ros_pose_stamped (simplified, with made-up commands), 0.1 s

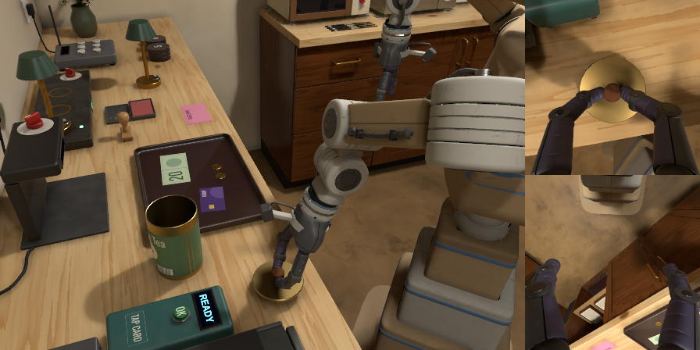R 284 15 172, 0 0 -100, 0 100 0, 126, tips 0 -74 146, 0 74 147. L 334 485 37, 30 21 -93, 59 -81 1, 15, tips 0 16 145, 0 -15 146. Camera 131 963 622, 36 -73 -58, -90 -44 0
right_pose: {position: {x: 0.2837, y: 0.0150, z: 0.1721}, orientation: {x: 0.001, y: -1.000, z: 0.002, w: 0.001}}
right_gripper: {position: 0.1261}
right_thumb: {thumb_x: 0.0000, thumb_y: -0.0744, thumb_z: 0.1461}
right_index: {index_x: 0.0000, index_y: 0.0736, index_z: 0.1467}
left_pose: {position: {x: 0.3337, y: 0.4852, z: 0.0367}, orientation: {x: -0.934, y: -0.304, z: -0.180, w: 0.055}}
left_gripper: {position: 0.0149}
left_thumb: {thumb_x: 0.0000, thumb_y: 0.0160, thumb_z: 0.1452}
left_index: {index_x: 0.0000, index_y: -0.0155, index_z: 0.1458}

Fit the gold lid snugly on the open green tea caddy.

right_pose: {position: {x: 0.2835, y: 0.0147, z: 0.1722}, orientation: {x: 0.000, y: -1.000, z: 0.001, w: 0.000}}
left_pose: {position: {x: 0.3389, y: 0.4855, z: 0.0768}, orientation: {x: -0.934, y: -0.304, z: -0.180, w: 0.056}}
left_gripper: {position: 0.0000}
left_thumb: {thumb_x: 0.0000, thumb_y: -0.0070, thumb_z: 0.1342}
left_index: {index_x: 0.0000, index_y: 0.0170, index_z: 0.1278}
